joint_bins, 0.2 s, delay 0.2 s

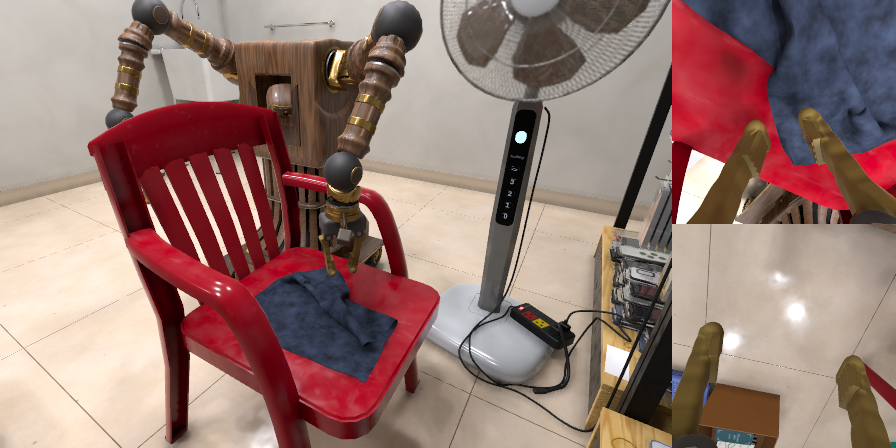R joints 121 1 1 96 -2 -24 1, 475 -239 452, 0 0 -100, 0 100 0, 100. L joints 119 42 7 91 -49 -33 -121, 431 440 420, -2 -2 -100, 77 -64 0, 28. Torso joints 18. Camera 987 797 826, -75 -50 -42, -56 83 0

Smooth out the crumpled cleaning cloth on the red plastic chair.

128 128 128 128 128 128 128 255 128 128 129 127 128 128 127 72 128
